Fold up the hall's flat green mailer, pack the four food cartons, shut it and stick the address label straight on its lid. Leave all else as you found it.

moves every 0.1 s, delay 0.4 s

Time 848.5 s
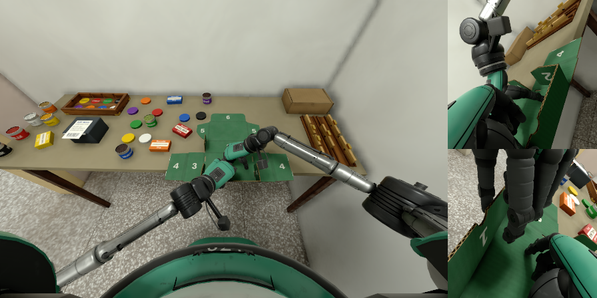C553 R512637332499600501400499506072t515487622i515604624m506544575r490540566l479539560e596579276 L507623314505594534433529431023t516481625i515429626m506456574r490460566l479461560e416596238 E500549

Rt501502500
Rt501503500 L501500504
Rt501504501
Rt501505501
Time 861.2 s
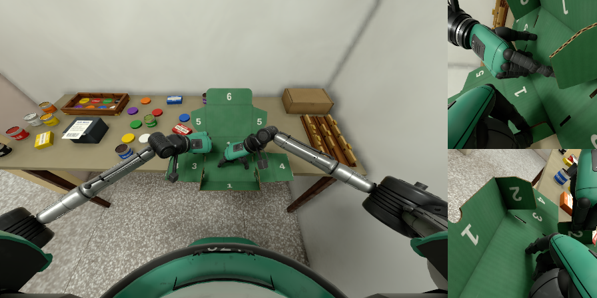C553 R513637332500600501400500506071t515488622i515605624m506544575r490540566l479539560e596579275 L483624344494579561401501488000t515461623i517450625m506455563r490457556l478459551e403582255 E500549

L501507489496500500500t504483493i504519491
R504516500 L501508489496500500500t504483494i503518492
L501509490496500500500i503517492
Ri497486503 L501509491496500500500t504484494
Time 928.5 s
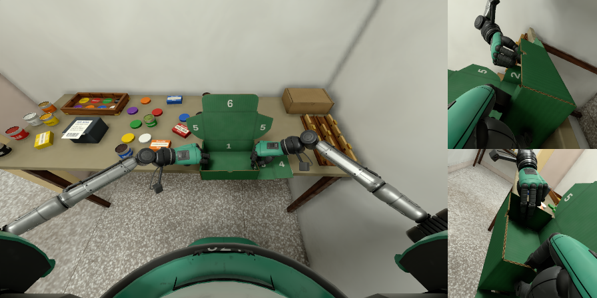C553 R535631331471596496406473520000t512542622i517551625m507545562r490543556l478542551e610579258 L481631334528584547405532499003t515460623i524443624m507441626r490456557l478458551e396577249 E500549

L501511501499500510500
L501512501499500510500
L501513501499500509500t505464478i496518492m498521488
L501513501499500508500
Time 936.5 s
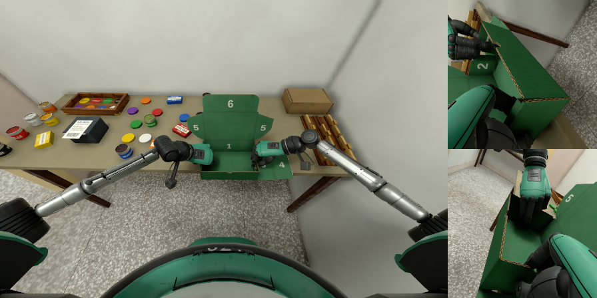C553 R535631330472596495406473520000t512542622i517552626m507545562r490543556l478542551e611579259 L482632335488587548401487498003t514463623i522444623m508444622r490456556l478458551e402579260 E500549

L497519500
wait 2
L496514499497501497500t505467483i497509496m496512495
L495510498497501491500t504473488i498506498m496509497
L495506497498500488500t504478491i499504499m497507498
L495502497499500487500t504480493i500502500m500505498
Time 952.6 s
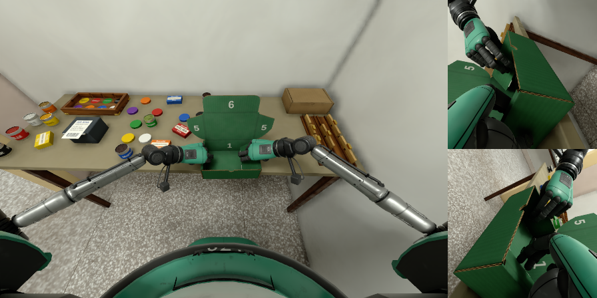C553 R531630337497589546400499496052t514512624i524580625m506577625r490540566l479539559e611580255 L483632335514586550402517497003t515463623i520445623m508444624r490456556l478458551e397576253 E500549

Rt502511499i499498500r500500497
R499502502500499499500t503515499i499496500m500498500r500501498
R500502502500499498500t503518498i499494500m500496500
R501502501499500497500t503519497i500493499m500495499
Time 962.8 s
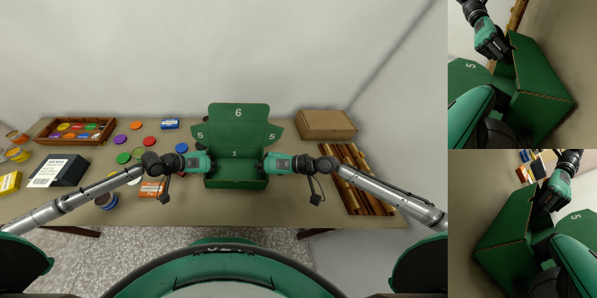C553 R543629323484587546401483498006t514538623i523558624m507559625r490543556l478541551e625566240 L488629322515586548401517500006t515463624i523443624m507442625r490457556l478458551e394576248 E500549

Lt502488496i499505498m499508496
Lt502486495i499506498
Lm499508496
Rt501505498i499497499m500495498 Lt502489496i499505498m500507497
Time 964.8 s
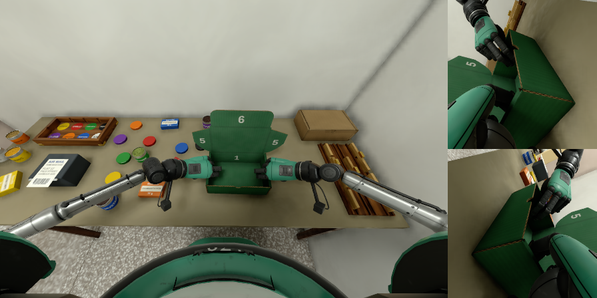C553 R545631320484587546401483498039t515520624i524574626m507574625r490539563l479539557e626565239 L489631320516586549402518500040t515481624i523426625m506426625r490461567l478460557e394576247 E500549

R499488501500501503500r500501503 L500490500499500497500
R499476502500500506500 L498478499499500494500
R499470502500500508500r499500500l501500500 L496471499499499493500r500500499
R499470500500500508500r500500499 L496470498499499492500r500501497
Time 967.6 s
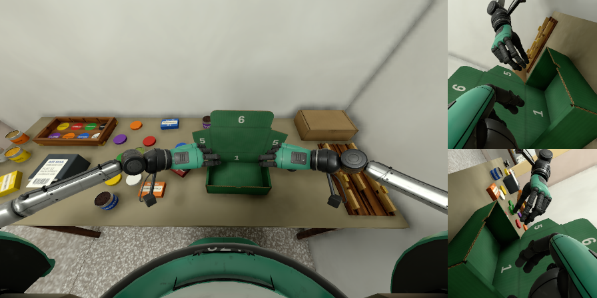C553 R543611320470583546406466499039t515520624i524574626m507574625r490540567l479539559e630556236 L487612319530583547406534499095t515508624i522398625m505399626r486422622l476438606e387566244 E500549

Rt500492502i500509502m500506501r500499504l500499501
Rt500481501i499519501m499516501r500500523l501497515
Rt500474499i498526498m498525500r498523549l499509538
Rt500477497i497519498m498525499r497556550l495541546
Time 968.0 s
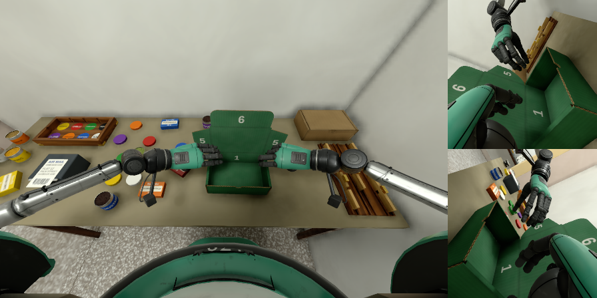C553 R543611320470583546406466499040t515520624i524575626m507574625r490540567l479539559e630556236 L487612319530583547406534499096t515512623i522395625m504394625r487394622l472396603e387566244 E500549

Ri498512498r497558530l491562528
Ri499505499m499508499r500539506l494551506
Rr501519498l498527495
Rt500499500r501511498l501509496
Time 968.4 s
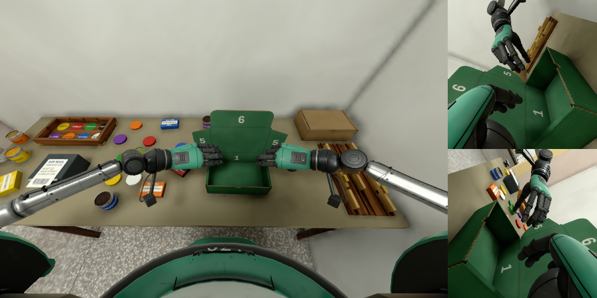C553 R543611320470583546406466499091t515494624i522601625m505599626r488561616l478548599e630556236 L487612319530583547406534499096t515512623i522395625m504394625r487394621l472396602e387566244 E500549

Rr500507499l500505498
Rl500504498
hold
hold
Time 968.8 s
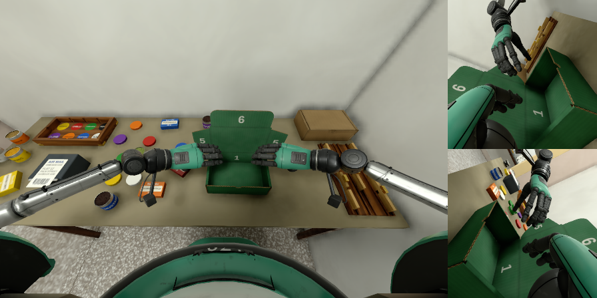C553 R543611320470583546406466499096t515489623i521605624m504606625r488602622l472600605e630556236 L487612319530583547406534499096t515512623i522395625m504394625r487394621l472396602e387566244 E500549

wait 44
R501500500 L499500500499499500500t500498501i499501500r500501500
R505499499497499500500 L495500500498496501500t500490502i499506501m500506500r500507500l500504502
R510499497494499499500 L490500500496493501500i500511501m500512500r500512500l501508504
R513498497492499498500 L487500500495492500500m500512500r500506500l501508504
R514498497491498497500 L486499500494491500500t500497500m500505500r500505500
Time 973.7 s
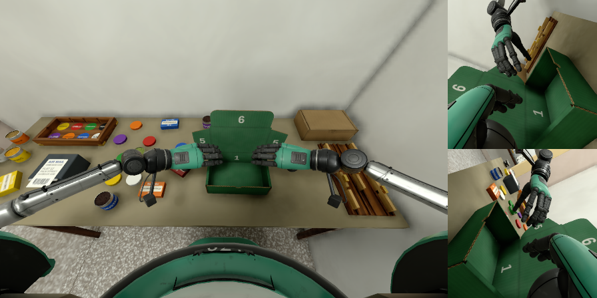C553 R544611320470583546406466499096t515488623i521606624m504606625r488607622l472605602e630556236 L487612319530583547406534498096t515512623i521396625m504394625r487394621l472396602e387566244 E500549

R517497496488497496500 L482499500492488501500t500498500m500502500
R522497494485497496500 L478499500490486502500t500499500i500499500m500501500l500501501
R525497493484497495500 L476499499490484501500t500489501i500504500m500505500r500501500
R526497492483497495500 L475499499490484501500t500501500i500499500m500501500
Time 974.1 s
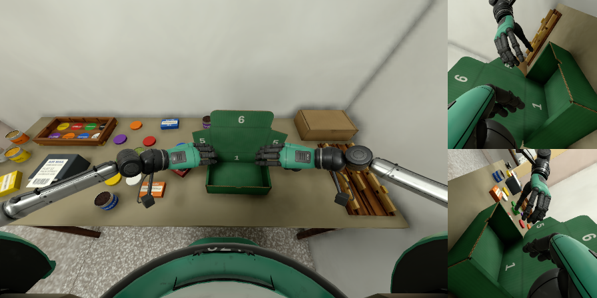C553 R549611319471588537405469500096t515488623i521606624m504606625r488607622l472605602e631552237 L482612319524586544407533485080t515502625i521407626m504406625r487403622l473404606e385563242 E500549

R526497492483497495500 L475498499489484501500t500491500i500504500m500502500
R525497492483497495500 L475498499489484501500t500504499i500498500m500498500
R524497493483497494500 L476499500489483501500
R523497493485498494500 L476500501489483502500
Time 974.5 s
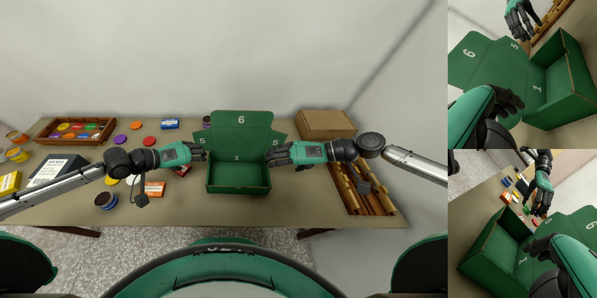C553 R557610315476595517403475502096t515488623i521606624m504606625r488607622l472605602e632549240 L473613318515592536411529464073t515496625i521409626m504408625r487406621l473406607e382557238 E500549

R514498496490499497500 L481499505489484502500
R505499498496499499500 L487499510489484501500
L494499517489484501500
L498501522490484501500
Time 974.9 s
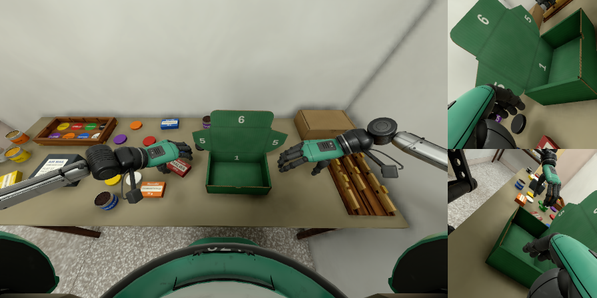C553 R569609312483598493401483503096t515488623i521606624m504606625r488607622l472605602e631550242 L462612317506597523423520439076t515498625i521407626m504407625r487406621l473406608e379550236 E500549

L502509521492486501500
L503516517493490501500
L503511509496495501500
L501504503
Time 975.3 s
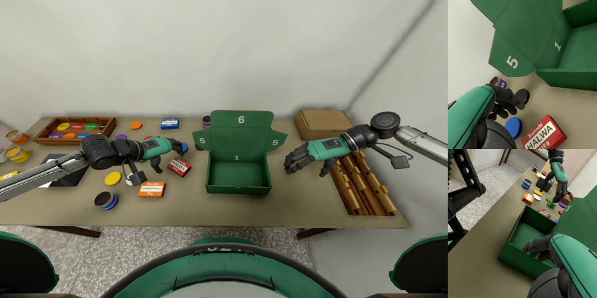C553 R571609310485598487401486503096t515488623i521606624m504606625r488607622l472605602e631551243 L457612323501600506442505419077t515499625i521407626m504407625r487406621l473406608e383560240 E500549

hold
hold
L501511500t500499500m500501500r500501500l500499500
L501523500t500497500
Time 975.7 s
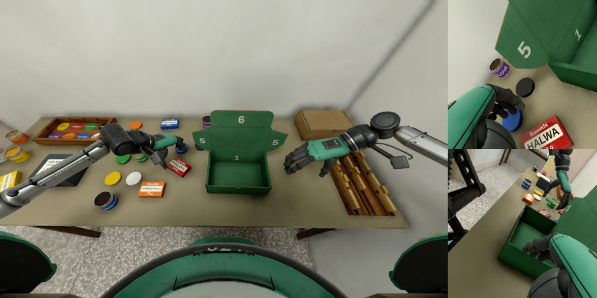C553 R571609310485598487401486503096t515488623i521606624m504606625r488607622l472605602e630551243 L457617327500600499450499413077t515499625i521407626m504407625r487406621l473406608e388568244 E500549

L501527500t500491501i500502500m500503500r500501500
L501523501t500499500i500498500m500501500
L500521500500501500500t500503500i500500499m500499500
L500520499m500499500
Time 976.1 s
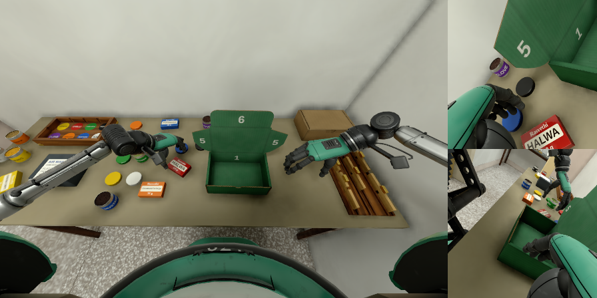C553 R571609310485598487401486503096t515488623i521606624m504606625r488607622l472605602e630551243 L457620327500600499450499414077t515499625i521407626m504407625r487406621l473406607e389570244 E500549

L500519500m500499500
L500517500
L500510500
hold
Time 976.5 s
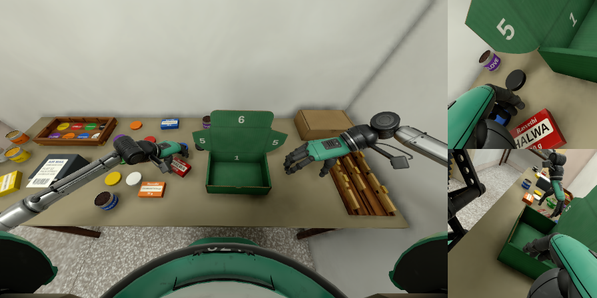C553 R571609310485598487401486503096t515488623i521606624m504606625r488607622l472605602e630551243 L458631327500600499449499414075t515498625i521407625m504408625r487407621l473406607e391573243 E500549

hold
Lt500499500i500505501m500503500r500503500
Lt500494500i500510501m500508500r500509500l500505502
L500500500t500490500i500513500m500512500r500512500l500509502
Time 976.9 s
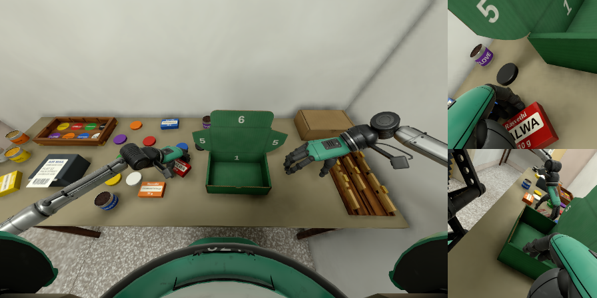C553 R571609310485598487401486503096t515488623i521606624m504606625r488607622l472605602e630551243 L458636328500600499449499414076t515499625i521407625m504408625r487407621l473406607e392575242 E500549

Lt500490500i500510500m500512500r500512500l500510502
Lt500491500i500501500m500510500r500510500l500511500
Lt500491500i500496500m500505500r500505500l500505500
Lt500499500i500502500m500500499r501500500l500506500
Lt500495499i500506499m500500499r500501500
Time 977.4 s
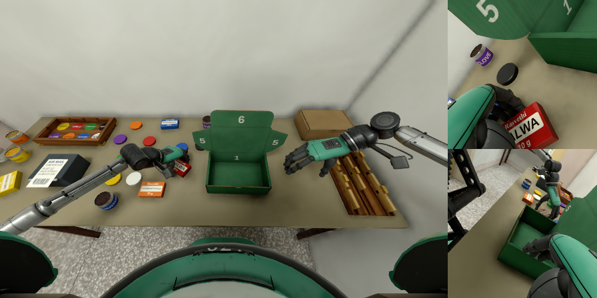C553 R571609310485598487401486503096t515488623i521606624m504606625r488607622l472605602e630551243 L458636328500600499449499414059t515492625i521418626m504417625r487417621l473413609e392575242 E500549

Lt500491499i500509499m500502499
Lr500501500
Lt499488499i500507500m500505500r500501500l500503500
Lm500505500
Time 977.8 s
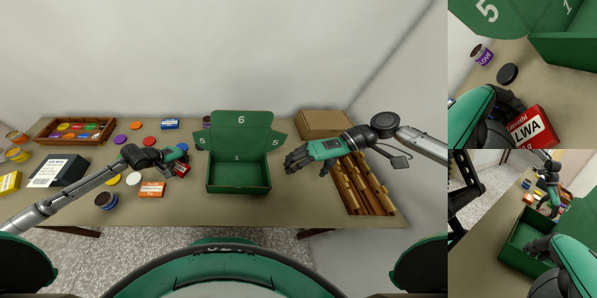C553 R571609310485598487401486503096t515488623i521606624m504606625r488607622l472605602e630551243 L458636328500600499449499414054t516489625i521421626m504420625r488421622l473423610e392575242 E500549

Lr500502500l500503500
Lt500488499
hold
L500496500
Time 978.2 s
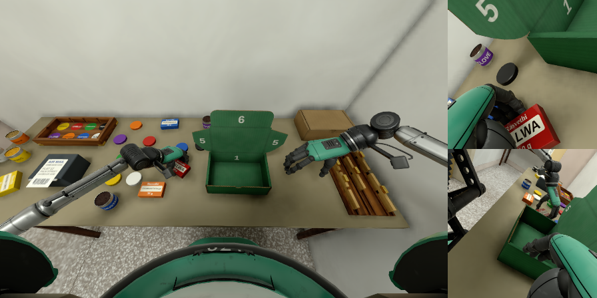C553 R571609310485598487401486503096t515488623i521606624m504606625r488607622l472605602e630551243 L458636328500600499449499414052t515489625i521422626m504422625r487421622l473426610e392575242 E500549

L500479500
L500459500
L500450499
L499453496500502500500
L498466487500506500500
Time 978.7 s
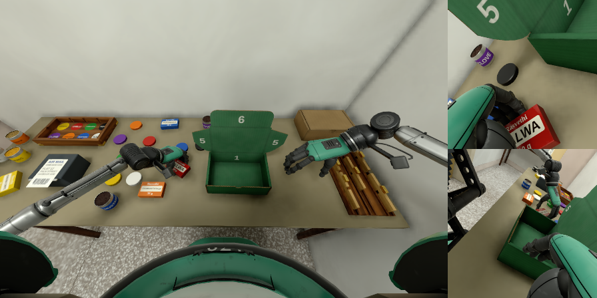C553 R571609310485598487401486503096t515488623i521606624m504606625r488607622l472605602e630551243 L458633327500600499449499414052t515489625i521423626m504422626r487421622l473427610e391574242 E500549

L497480479500511500500
L502491477500515500500
L510496479500517500500
L522498487499517500500
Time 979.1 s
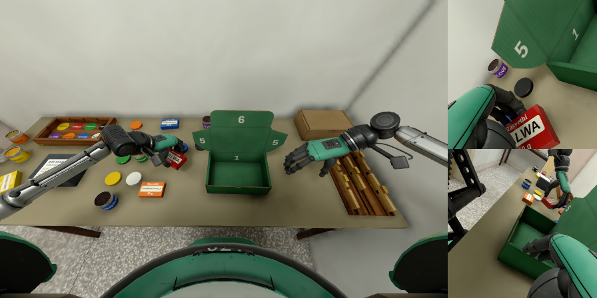C553 R571609310485598487401485503096t515488623i521606624m504606625r488607622l472605602e630551243 L457613324500600500444500417051t515489625i521423626m504422626r487421622l473427610e386565243 E500549

L531499496499517500500
L537499500500518500500
L538498501500518500500
L538498501500518500500
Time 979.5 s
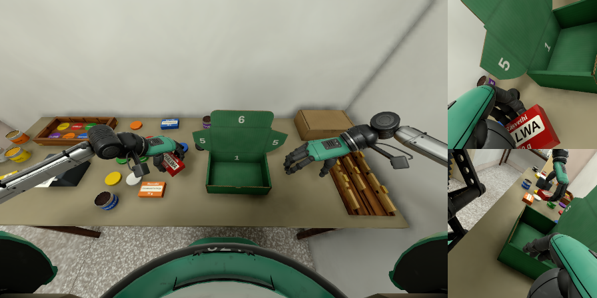C553 R571609310485598487401486503096t515488623i521606624m504606625r488607622l472605602e631551243 L462612317499600500428499431051t515489625i521423626m504422626r487421622l473427610e384561242 E500549

L537498501500518500500
L537498500500517500500
L537498500500517500500
L537498501500518499500
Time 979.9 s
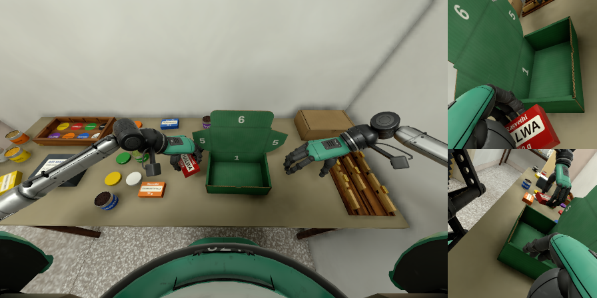C553 R571609310485598487401486503096t515488623i521606624m504606625r488607622l472605602e630551243 L479612317499600500410499456051t515489625i521423626m504422626r487421622l473427610e394572252 E500549

L538497501500518499500
L537498501500517500500
L535498500500516500500
L522498500500510500500
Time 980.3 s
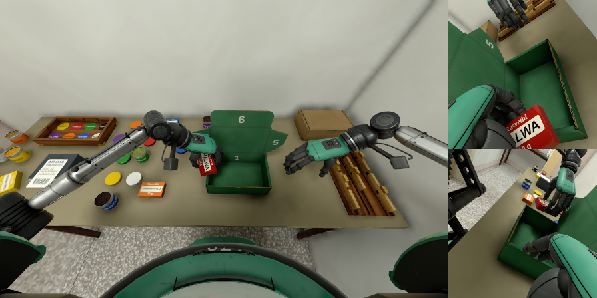C553 R571609310485598487401486503096t515488623i521606624m504606625r488607622l472605602e630551243 L493611318499600500403499478051t515489625i521423626m504422626r487421622l473427610e405578264 E500549

hold
hold
L499499499500500499500
hold
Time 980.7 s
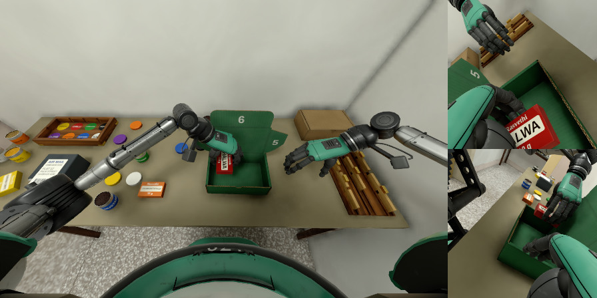C553 R571609310485598487401486503096t515488623i521606624m504606625r488607622l472605602e630551243 L507610318499600500400499499051t515489625i521423626m504422626r487421622l473427610e417580274 E500549

L500500500
L500502500
L499512500
L499524500
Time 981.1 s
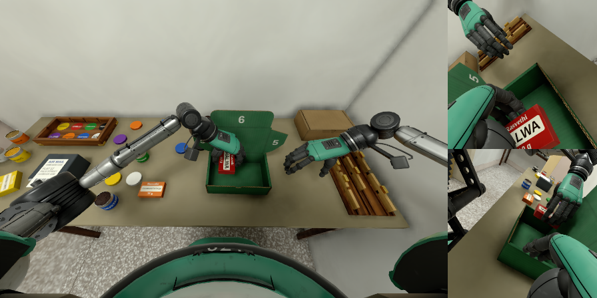C553 R571609310485598487401486503096t515488623i521606624m504606625r488607622l472605602e631551243 L507610318500600500400500500051t515489625i521423626m504422626r487421622l473427610e417580274 E500549

L499530500
L500530499
L500527499
L500524500
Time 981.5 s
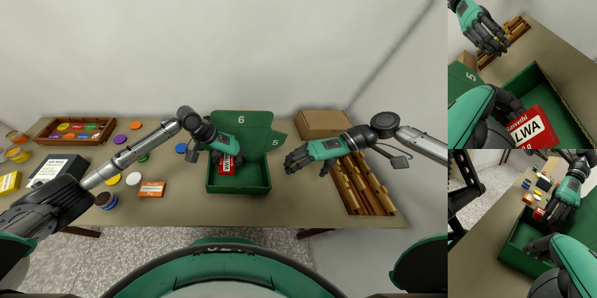C553 R571609310485598487401486503096t515488623i521606624m504606625r488607622l472605602e630551243 L507616318500600500400500500051t515489625i521423626m504422626r487421622l473427610e417581272 E500549

L499521500
L500518499
L500515499
L500512500
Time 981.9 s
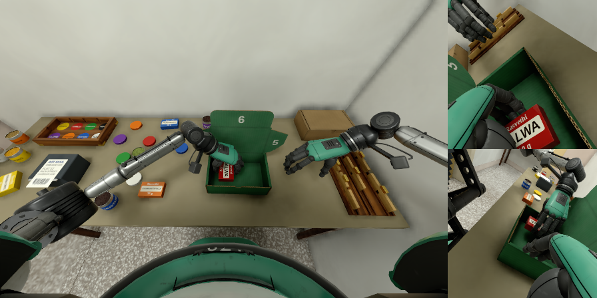C553 R571609310485598487401486503096t515488623i521606624m504606625r488607622l472605602e630551243 L507628318500600500400500500051t515489625i521423626m504422626r487421622l473427610e418584269 E500549

L499507500
hold
hold
L500500500t500494500i499503500m500502500r500501500
